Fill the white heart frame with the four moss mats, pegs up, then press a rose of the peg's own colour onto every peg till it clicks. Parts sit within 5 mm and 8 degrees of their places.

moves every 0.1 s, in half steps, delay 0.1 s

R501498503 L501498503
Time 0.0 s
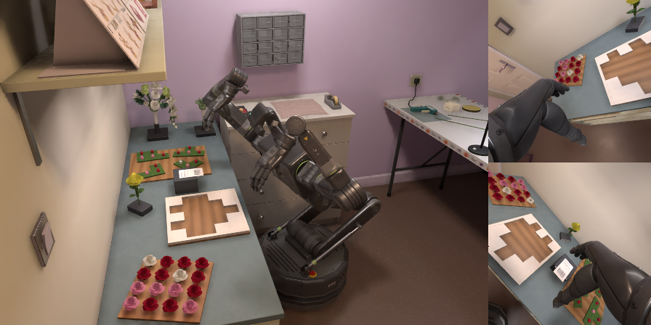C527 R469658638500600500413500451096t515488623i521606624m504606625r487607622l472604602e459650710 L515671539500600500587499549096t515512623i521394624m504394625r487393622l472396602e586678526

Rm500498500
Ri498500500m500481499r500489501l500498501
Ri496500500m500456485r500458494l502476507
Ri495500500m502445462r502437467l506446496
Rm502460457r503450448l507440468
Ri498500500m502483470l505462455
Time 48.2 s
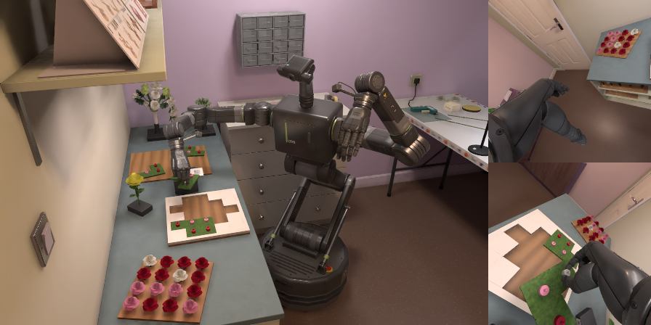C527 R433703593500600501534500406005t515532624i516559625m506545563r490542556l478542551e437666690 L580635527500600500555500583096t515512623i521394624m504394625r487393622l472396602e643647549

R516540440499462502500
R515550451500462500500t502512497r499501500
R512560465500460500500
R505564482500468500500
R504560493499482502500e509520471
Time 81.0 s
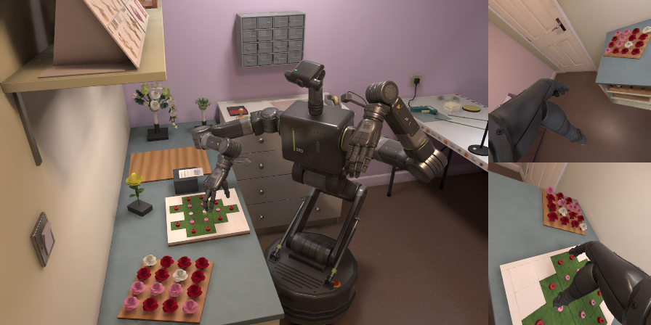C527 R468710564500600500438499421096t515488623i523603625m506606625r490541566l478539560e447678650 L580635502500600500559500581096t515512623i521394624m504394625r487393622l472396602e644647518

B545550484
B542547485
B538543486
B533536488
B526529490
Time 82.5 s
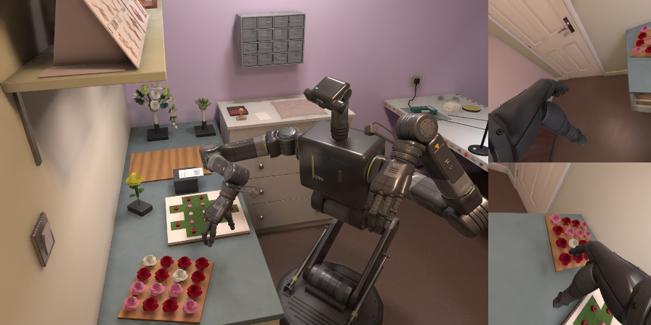C527 R473710513500600499430499429096t515488623i523603625m506606625r490541566l478539560e462678601 L578635439500600500567500574096t515512623i521394624m504394625r487393622l472396602e644647448

B539557483
B540557483
B538554484
B535550485
B530544486
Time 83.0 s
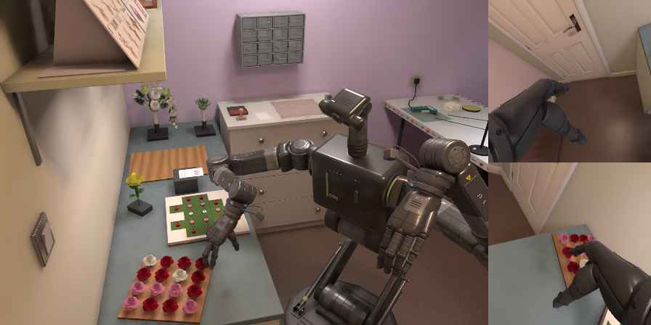C527 R477710483500600500426500433096t515488623i523603625m506606625r490541566l478539560e471678575 L576635402500600500572499569096t515512623i521394624m504394625r487393622l472396602e643646411

B525536489
B519528491
B512518495
hold
hold
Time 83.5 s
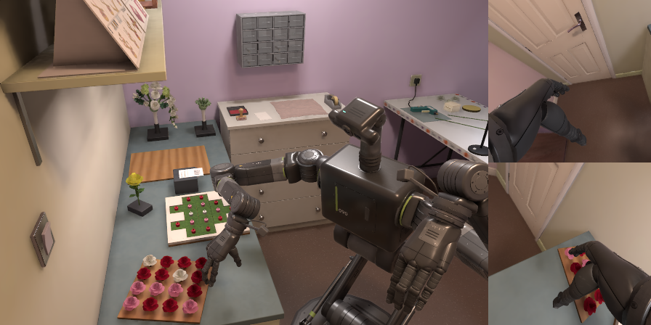C527 R478710467500600500423500436096t515488623i523603625m506606625r490541566l478539560e476678559 L575635382500600501575499567096t515512623i521394624m504394625r487393622l472396602e641646389

hold
hold
hold
hold
hold
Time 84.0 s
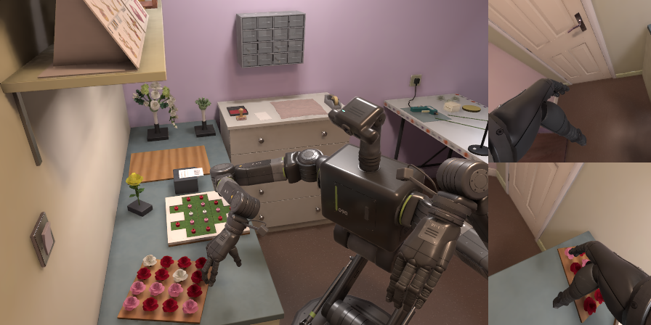C527 R478710468500600500423500436096t515488623i523603625m506606625r490541566l478539560e476678558 L575635383500600500575500567096t515512623i521394624m504394625r487393622l472396602e641646388

hold
hold
R479498509t500510501i500496500m500495500 L501498503
R458500516500498500500t500516501i500491500m500489500
R429502526t500515501i500492500m500488500
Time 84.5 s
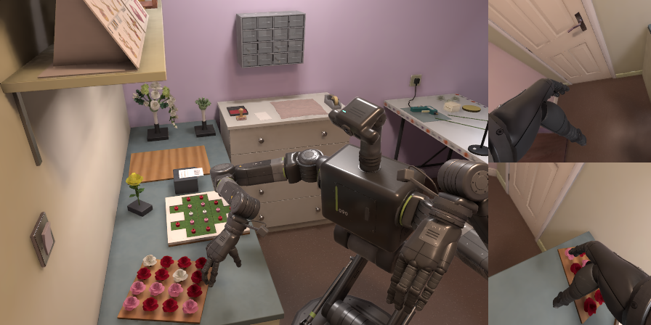C527 R477710468500600500423499436096t515490624i523601626m506605625r490541566l478539560e476678559 L575635382500600500575500567096t515512623i521394624m504394625r487393622l472396602e641646388

R410502533500496500500t500512500i500495498m500488500
R395502539i500493499m500488500
R393502538500496500500t500507500i500490500m500488500
R393502538500496500500t500506500i500490500m500495500
R396502537i500496500m500496500e504490522
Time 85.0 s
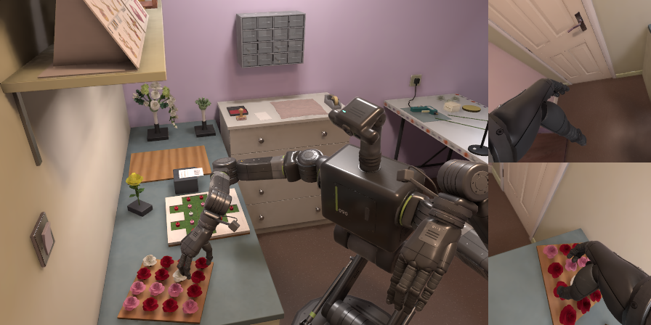C527 R455711475500600500425500434061t515509624i523586626m506585625r490541566l478539560e478677570 L575635382500600500575500567096t515512623i521394624m504394625r487393622l472396602e641647388

R396500537499496502500t501500500i500501500m500499500e502490517
R396500537t500504500i500499500m500496500r500500499l500500499e501492507
R396502537499496502500t500501500m500499500r500500501l501500500
R394502536t500503500m500498500r500499500
R397510536499496502500t500499500m500501500r500500501
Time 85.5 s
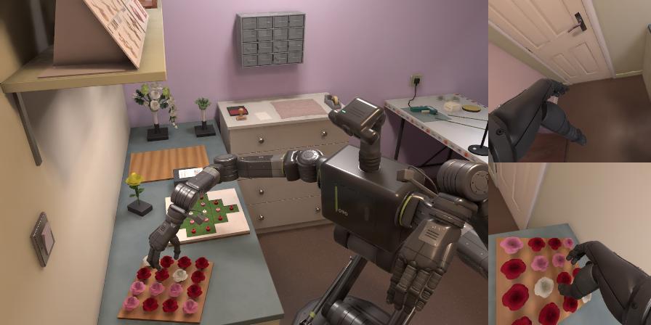C527 R428712485500600500427500432051t515514624i523581626m506580625r490540565l479539559e478675573 L574635382500600500575500567096t515512623i521394624m504394625r487393622l472396602e641647388

R408518532
R438532523500498500500
R467538514
R490528506
hold
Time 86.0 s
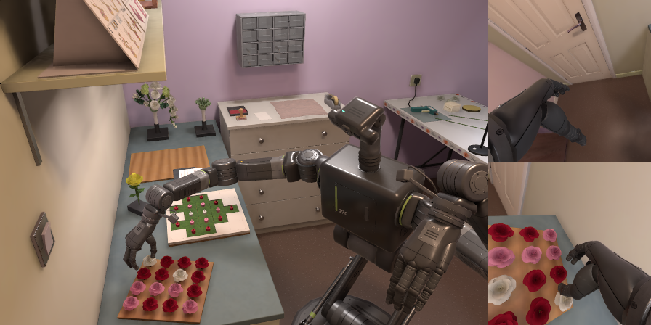C527 R409717491501600500429500430052t515514624i523581625m506581625r490540566l479539560e477677567 L574635382500600500575500567096t515512623i521394624m504394625r487393622l472396602e641647388

hold
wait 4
R503496499
hold
hold
R498510495
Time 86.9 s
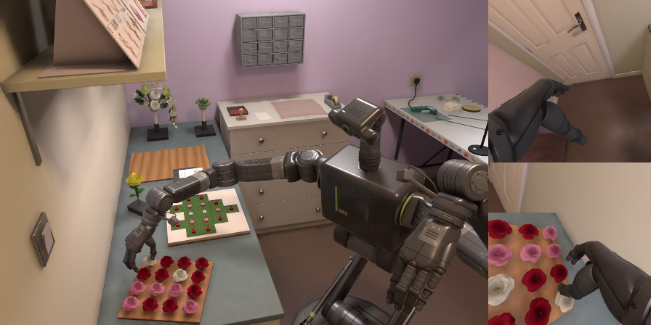C527 R409719492500600500429500430052t515514624i523581625m506581625r490540566l479539560e477677567 L574635382500600500575500567096t515512623i521394624m504394625r487393622l472396602e641647388

R495522488
R494532490503498499500
R498532495t500503500i501497500m500497500
R500528500t500505500i501495500m500495500
R502520501i500495500m500495500
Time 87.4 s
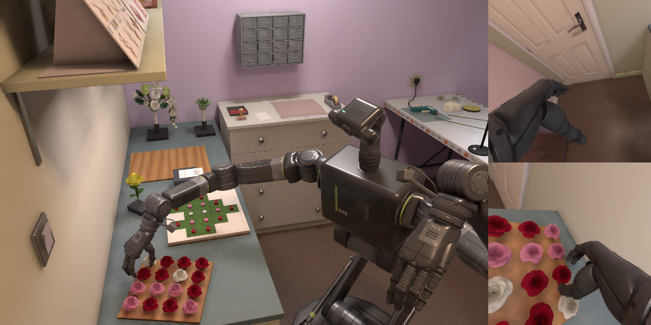C527 R407724490501600501429501429052t515514624i523581625m506581625r490540566l479539560e477679564 L574635382500600500575500567096t515512623i521394624m504394625r487393622l472396602e641647388

R502508501t500504500i500495500m500495500
Rt500504500i500494500m500495500
R502498501t500504500i500495500m500495500
Rt499500500i500494500m500498500
Rt500499500i500494500m500500499
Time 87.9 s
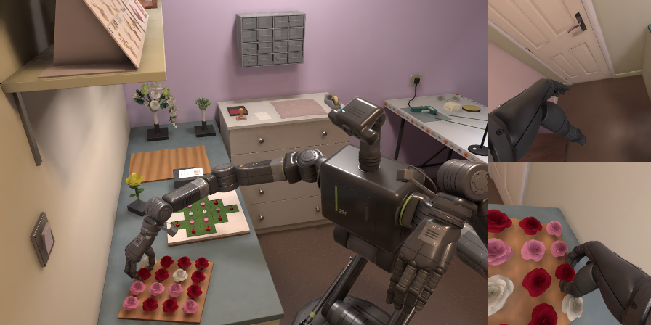C527 R408728490501600501429501429037t515520625i524571626m506573626r490540566l479539560e477681564 L574635382500600500575500567096t515512623i521394624m504394625r487393622l472396602e641647388

Rt500501500i500499500m500499500
Rt501508499i499499499m500497499r500500499l500500499
R502488501t501511498i499498499m500496499r500500497l500500497
R502470501t501508499
R502442508i500496499m500496499r500500497l500500497e495472509
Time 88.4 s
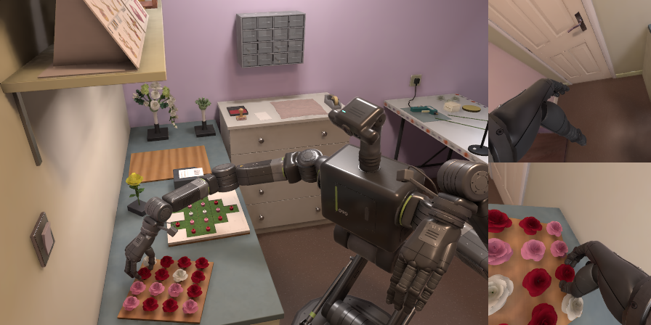C527 R408728490501600501429501429035t515520624i524570625m506572625r490540565l479539558e477681564 L574635382500600500575500567096t515512623i521394624m504394625r487393622l472396602e641647388

R503416520t500507499m500495499r500500497l500500498
R506418548500498500500r500500497l500501498
R512450584500496500500l500501498
R515482612500496500500i499497500r500501498
R515496621501496498500l500501499
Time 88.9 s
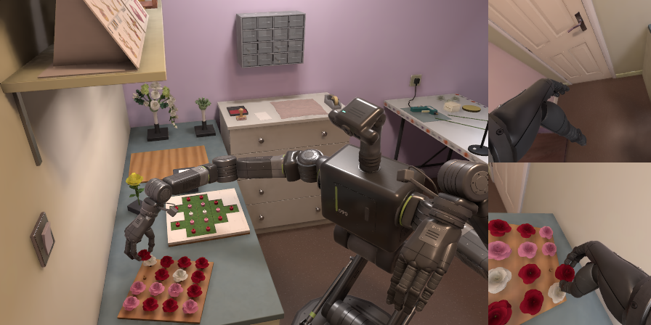C527 R409712499500600501430501429035t515520624i524569625m506572626r490540561l479540555e478674572 L575635382500600500575500567096t515512623i521394624m504394625r487393622l472396602e641647388

R515498621501496498500
R515498621500496500500
R516498619498496499500l500500501
R516496619498496499500r499500501
R516496619500494500500
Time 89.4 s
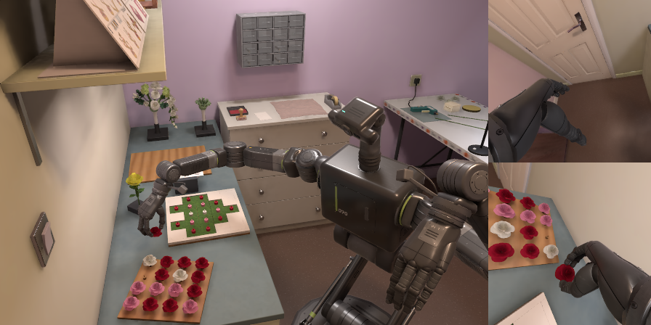C527 R412712529500600501432501426035t515520624i524569626m506572626r490541559l478541554e488670596 L574635383500600500575500567096t515512623i521394624m504394625r487393622l472396602e641647388

R516496619
R515498621501496498500
R516498622501496498500
R516498619500496500500
R516496619500496500500
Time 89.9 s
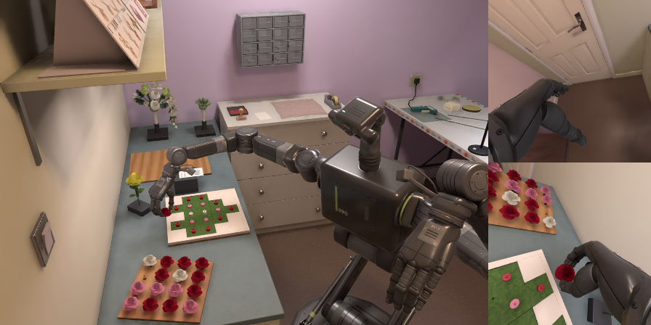C527 R416712556501600501435501424035t515520624i524569626m506572626r490541560l478541555e500662611 L574635383500600500575500567096t515512623i521394624m504394625r487393622l472396602e641647388

R515504617501496498500
R515514612501494498500e526488519
R513528591e514500512
R508542552
R503542520502498501500
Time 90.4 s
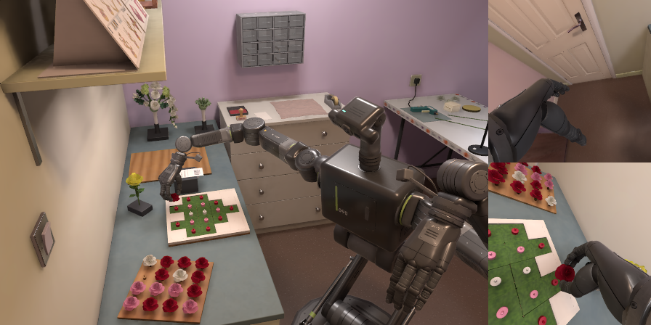C527 R420715587501600501438501421035t515520624i524569626m506572626r490541560l478541555e507656617 L574635383500600500575500567096t515512623i521394624m504394625r487393622l472396602e641647388

R503522504
hold
hold
hold
hold
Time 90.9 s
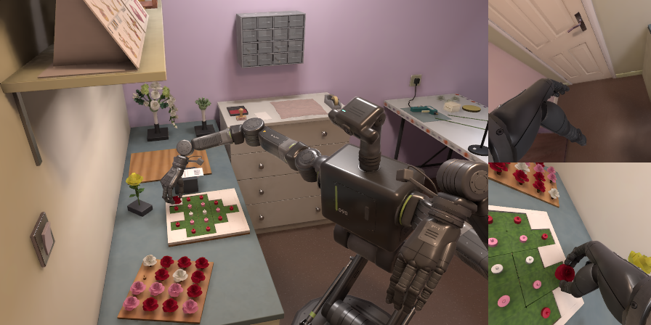C527 R420721590501600501439502421035t515520624i524569626m506572626r490541560l478541555e507657617 L574635383500600500575500567096t515512623i521394624m504394625r487393622l472396602e641647388

R501498498
R500498496
R500498496
hold
hold
R500502496
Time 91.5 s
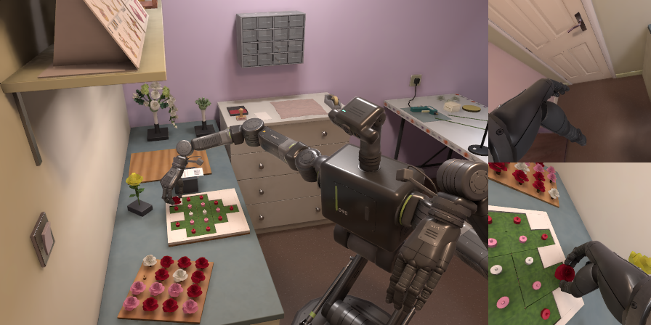C527 R420721589501600501439502421035t515520624i524569626m506572626r490541560l478541555e507657617 L574635383500600500575500567096t515512623i521394624m504394625r487393622l472396602e641647388

R500508491
R502514492r500500501l501499501
R502518496
R503520499
R502520501
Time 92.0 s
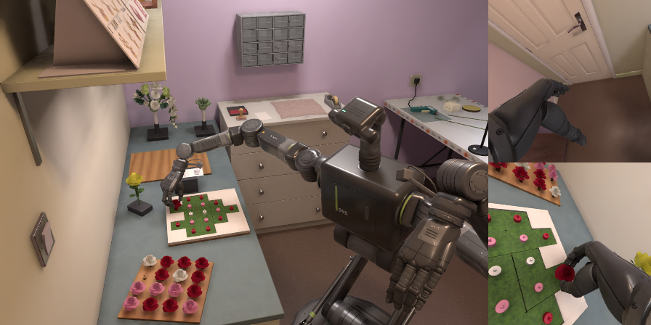C527 R420725588501600501439502421035t515520624i524569626m506572626r490541561l479540555e506658616 L574635383500600500575500567096t515512623i521394624m504394625r487393622l472396602e641647388

R502522501i500498499
R502526501500500500500
R502526501
hold
hold
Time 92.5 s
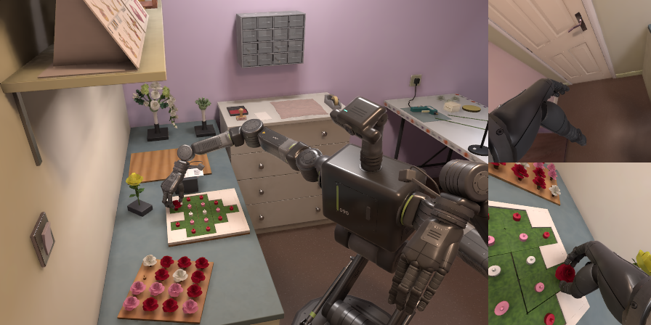C527 R420726588499600500438500421036t515519624i524568625m506572625r490541561l479540556e506658616 L575635382500600500575500567096t515512623i521394624m504394625r487393622l472396602e641647388

R500516500i499497500m500496499
R500506500
R500498500
R502490501
R502490501
Rr500500499
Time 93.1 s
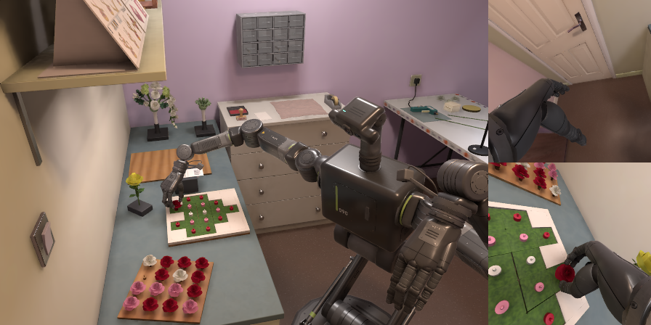C527 R420726588501600501439501421035t515520624i523569625m506572625r490541561l479540556e506658616 L574635383500600500575500567096t515512623i521394624m504394625r487393622l472396602e641647388

R501494498l500500499
hold
hold
hold
hold
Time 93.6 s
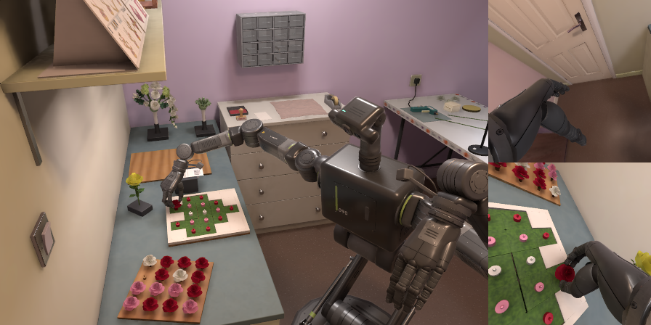C527 R419725588501600501439501421035t515520624i523569625m506571625r490541560l478540555e506658616 L574635383500600500575500567096t515512623i521394624m504394625r487393622l472396602e641647388

R503496499r500501500
hold
hold
hold
R502502501
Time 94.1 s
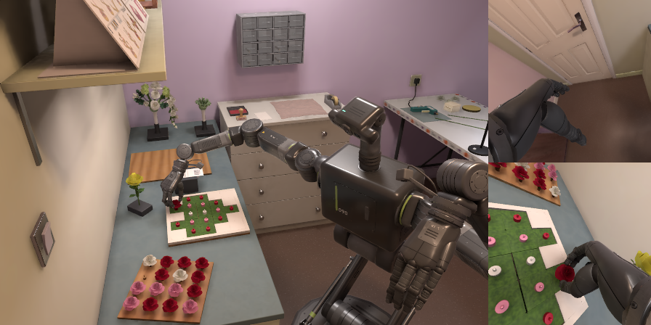C527 R420725588501600501439501421034t515521624i523569625m506571625r490541560l478540555e506658616 L574635383500600500575500567096t515512623i521394624m504394625r487393622l472396602e641647388

R502506501t500506499
Rt500502500i500499500m500499500
Rt500499500i500501500m500501500
R501500498i500502500m500502500
Rt500499500i500503500m500503500
Rt500498500i500503500m500503500
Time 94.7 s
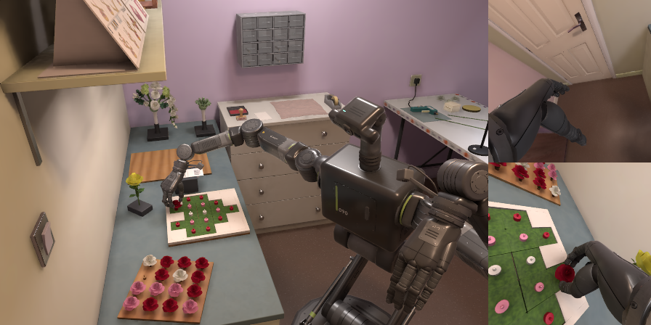C527 R420726589500600501439501421037t515519625i523569625m506572625r490541560l478540555e506658616 L575635383500600500575500567096t515512623i521394624m504394625r487393622l472396602e641647388

Rt500495500i500507500m500506500r500500501l500500501
Rt500493500i500509500m500506500r500499503l500500502
Rt500495500r500498503l501499503
Rt500499500r500499503
R503494499r500500502
